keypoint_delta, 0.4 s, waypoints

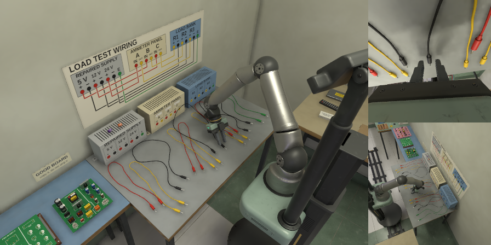R 196 1037 983, 29 87 -41, 82 0 58, 26. Base. Camera 1868, -1 67 74, 100 1 0

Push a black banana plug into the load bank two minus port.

R502511497 B500500500
